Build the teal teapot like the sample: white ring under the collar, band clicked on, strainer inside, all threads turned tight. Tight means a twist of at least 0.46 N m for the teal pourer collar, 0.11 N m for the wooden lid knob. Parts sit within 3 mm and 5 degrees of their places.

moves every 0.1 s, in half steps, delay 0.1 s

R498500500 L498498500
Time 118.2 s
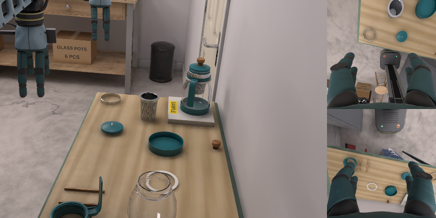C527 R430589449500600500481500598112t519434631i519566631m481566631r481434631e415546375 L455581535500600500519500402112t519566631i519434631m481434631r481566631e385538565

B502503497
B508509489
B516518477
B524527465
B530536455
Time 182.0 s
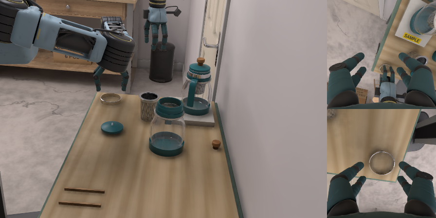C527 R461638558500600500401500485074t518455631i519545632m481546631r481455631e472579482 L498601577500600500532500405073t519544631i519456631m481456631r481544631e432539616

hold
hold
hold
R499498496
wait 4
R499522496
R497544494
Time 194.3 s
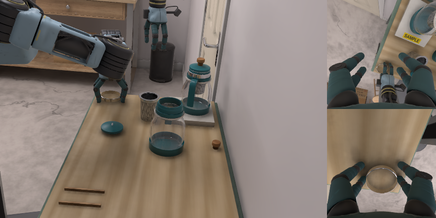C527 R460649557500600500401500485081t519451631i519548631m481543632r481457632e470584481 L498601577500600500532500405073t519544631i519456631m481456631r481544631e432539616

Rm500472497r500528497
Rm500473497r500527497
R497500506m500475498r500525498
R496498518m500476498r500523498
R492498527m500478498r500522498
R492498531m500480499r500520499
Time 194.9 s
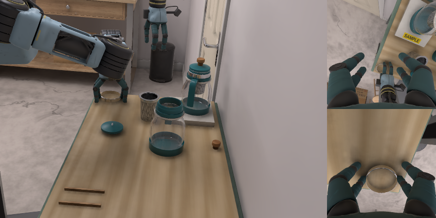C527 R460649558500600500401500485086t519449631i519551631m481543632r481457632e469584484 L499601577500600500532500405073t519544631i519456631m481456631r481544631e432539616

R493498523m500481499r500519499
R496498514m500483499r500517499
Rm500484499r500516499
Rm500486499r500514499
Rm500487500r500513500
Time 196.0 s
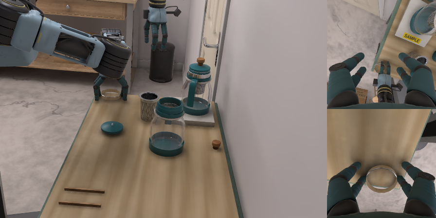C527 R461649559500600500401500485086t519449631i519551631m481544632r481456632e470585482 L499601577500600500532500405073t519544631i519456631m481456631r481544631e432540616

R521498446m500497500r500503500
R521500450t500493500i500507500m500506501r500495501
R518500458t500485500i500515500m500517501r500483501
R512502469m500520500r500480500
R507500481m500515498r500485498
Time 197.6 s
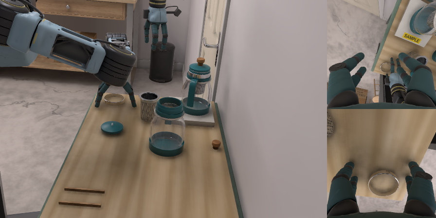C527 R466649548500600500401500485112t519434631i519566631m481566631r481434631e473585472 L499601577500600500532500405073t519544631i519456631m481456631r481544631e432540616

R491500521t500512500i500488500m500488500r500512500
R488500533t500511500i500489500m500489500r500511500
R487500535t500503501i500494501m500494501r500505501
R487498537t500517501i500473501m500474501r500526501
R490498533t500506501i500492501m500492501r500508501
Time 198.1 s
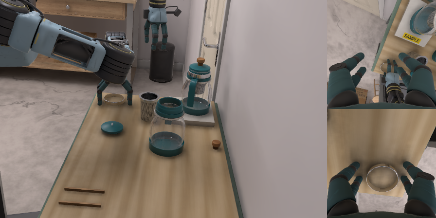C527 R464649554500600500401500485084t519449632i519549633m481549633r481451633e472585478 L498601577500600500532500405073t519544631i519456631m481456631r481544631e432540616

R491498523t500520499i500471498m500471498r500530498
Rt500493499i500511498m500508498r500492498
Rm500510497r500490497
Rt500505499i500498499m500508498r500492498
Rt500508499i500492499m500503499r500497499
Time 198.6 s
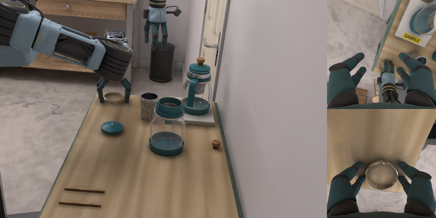C527 R463649557500600500401500485068t519458632i519541632m481552631r481448631e471585481 L498601577500600500532500405073t519544631i519456631m481456631r481544631e432540616

Rt500509499i500491499
Rt500500499i500501499m500497500r500503500
Rt500510499i500486498m500480500r500520500
Rt500505500i500495500m500495500r500505500
Rt500505500i500497500m500488500r500511500
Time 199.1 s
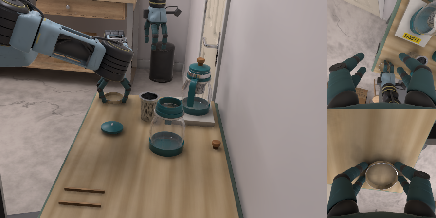C527 R463649557500600500401500485048t519467631i519531631m481544631r481455631e471585481 L498601577500600500532500405073t519544631i519456631m481456631r481544631e432540616

Rt500511498i500482496m500479498r500521498
Rt500526492i500461484m500457489r500544489
Rt500535485i500449470m500441476r500560476
Rt500527489i500458476m500444478r500558477
Rt500504499i500488494m500454486r500549486
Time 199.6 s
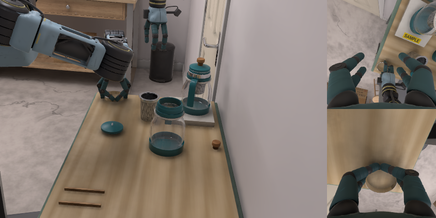C527 R463649557500600500401500485000t519491624i519500620m481542631r481457631e471585481 L498601577500600500532500405073t519544631i519456631m481456631r481544631e432540616

Rt500497503i500502503m500463492r500539492
Rt500491504i500510506m500473496r500528496
Rt500487504i500517507m500484499r500517499
Rt499486504i500520507m500490500r500512500
Rt499486503i500529507m500489500
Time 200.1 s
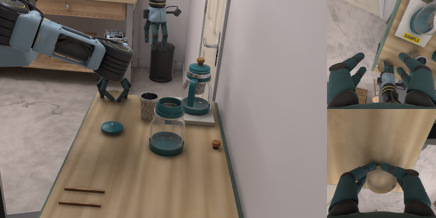C527 R463649557500600500401500485020t519477629i519513627m481543631r481456631e471585481 L498601577500600500532500405073t519544631i519456631m481456631r481544631e432540616

Rt500491502i500527505m500486500r500515500
Ri500513502m500483499r500517499
Ri500503500m500481498r500519498
Rt500499500i500498500m500479498r500521498
Rm500477498r500524498
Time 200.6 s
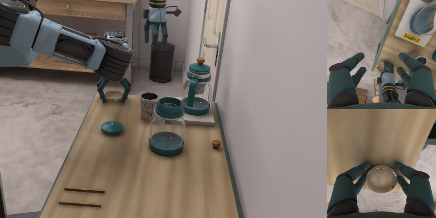C527 R463649557500600500401500485049t519468631i519534631m481543631r481456631e471585481 L498601577500600500532500405073t519544631i519456631m481456631r481544631e432540616

Rm500475497r500526497
Ri500499500m500473496r500528496
Rm500471496r500529496
Rm500469495r500531495
Rm500467494r500533494
R499498494t500487500i500513500m500479498r500522498
R500498482t500475500i500525500m500491502r500509502
R502500470t500472500i500531499m500504505r500497505
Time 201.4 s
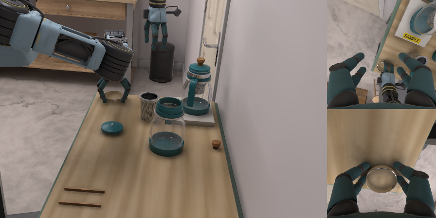C527 R464649557500600500401500485062t519460632i519538632m481543631r481457631e471585480 L498601577500600500532500405073t519544631i519456631m481456631r481544631e432540616

R503500464t500479499i500523499m500508505r500493505
R503500464m500511503r500489503
Rm500512500r500485498
R500502486m500512497r500485495
Rm500511496r500487494
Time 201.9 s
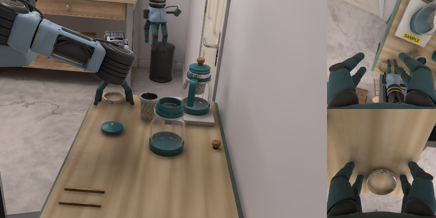C527 R464649551500600500401500486112t519434631i519566631m481558635r481440634e472585475 L499601577500600500532500405073t519544631i519456631m481456631r481544631e432540616

Rm500509496r500493496
Rm500507496
Rm500502498
hold
Rm500499500
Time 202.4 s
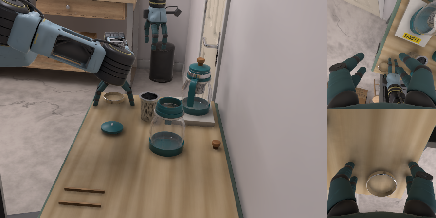C527 R464649551500600500401500485112t519434631i519566631m481566631r481434630e472585475 L498601577500600500532500405073t519544631i519456631m481456631r481544631e432540616

hold
Rr500500501
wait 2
R496498512t500510500i500490500m500490500r500511500
R495498524t500513500i500488500m500488500r500513500
R494498533t500511500i500488500m500489500
R491500537i500496500m500496500r500503500
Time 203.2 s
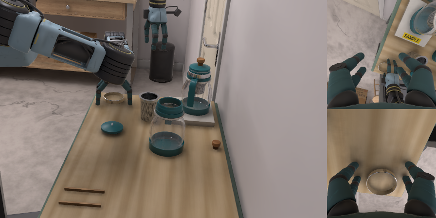C527 R464649554500600500401500485091t519447631i519554631m481554631r481445631e471585478 L499601577500600500532500405073t519544631i519456631m481456631r481544631e432540616

R491500537t500501500
R491500535t500505501i500494501m500494501r500507501
R495498526t500501500i500498500m500498500r500503500
R496498514t500505501i500492501m500493501r500507501
Rt500498499i500501499m500501499r500499499
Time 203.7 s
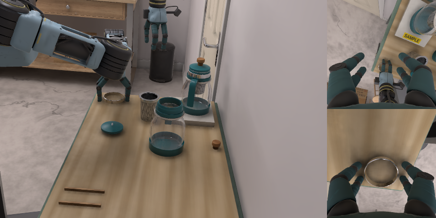C527 R463649560500600500401500485084t519450632i519550632m481551632r481449632e469586484 L498601577500600500532500405073t519544631i519456631m481456631r481544631e432540616

Rt500504499i500497499m500497499r500503499
Rt500510499i500491499m500491499r500508499
Rt500511500i500489500m500489500r500510500
Rt500506500i500495500m500491500r500510500
Rt500503500i500495500r500504500
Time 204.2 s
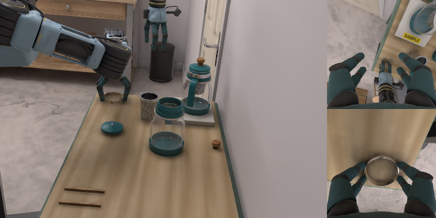C527 R463649560500600500401500485066t519460631i519542631m481542631r481458631e469586485 L498601577500600500532500405073t519544631i519456631m481456631r481544631e432540616

Rt500501500i500499500m500499500r500500499
Rt500507499i500490499m500490499r500509499
Rt500513499i500481498m500481498r500519498
Rt500517498i500475496m500474496r500525497
hold
Rt500514498i500477497m500477497r500521497
Rt500512499i500480498m500480498r500518498
Rt499511499i500482498m500482498r500516498
Rt499510499i500483498m500483498r500515498
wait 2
R499478496t500511499i500482498m500482498
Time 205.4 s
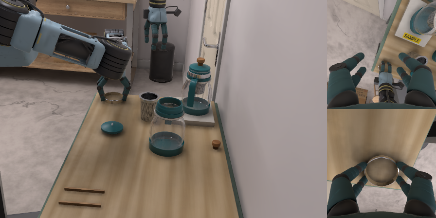C527 R463649560500600500401500485062t519462631i519540631m481541631r481460631e469586485 L498601577500600500532500405073t519544631i519456631m481456631r481544631e432540616

R501454492
R513432476500502500500
R528418453
R544408429500504500500
R556398411500506500500
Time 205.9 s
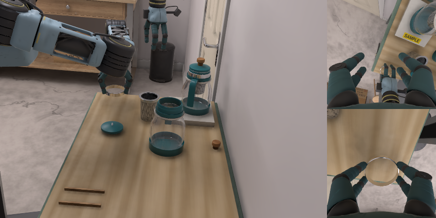C527 R467637555501600500401501486062t519462631i519540631m481541631r481460631e473581478 L498601577500600500532500405073t519544631i519456631m481456631r481544631e432540616

R561394401500506500500
R564392397498506502500
R564390397498506502500e516448407
R564392395498506502500e510446411
R569402390498506500500e502450407
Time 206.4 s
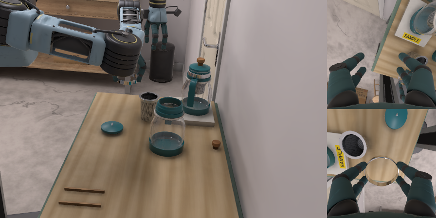C527 R480615535500600500400500491062t519462631i519540631m481541631r481460631e478571459 L499601577500600500532500405073t519544631i519456631m481456631r481544631e432540616

R574418385498506500500e493460400
R579442375498506500500
R582466370500506500500
R584490364498508500500
R584506364
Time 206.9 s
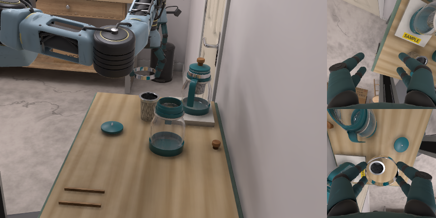C527 R496604510500600501400500495062t519462631i519540631m481541631r481460631e475566438 L499601577500600500532500405073t519544631i519456631m481456631r481544631e432540616

R582516368498506500500
R579518375498506500500
R564516395
R547512421498504500500
R526506455
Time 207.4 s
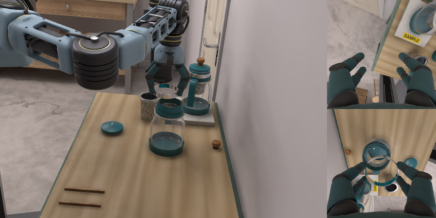C527 R511607487500600500400500499062t519462631i519540631m481541631r481460631e468566425 L499601577500600500532500405073t519544631i519456631m481456631r481544631e432540616

R511502479
R503500494
hold
hold
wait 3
R496498503
